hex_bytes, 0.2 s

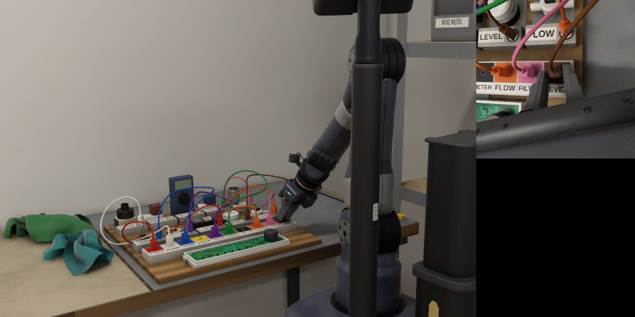R 114 491 1472, -41 81 42, 71 0 70, 23. Base. Camera 547, -1 22 98, 100 3 0

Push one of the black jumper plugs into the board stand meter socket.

800800800800800800BF3800800800
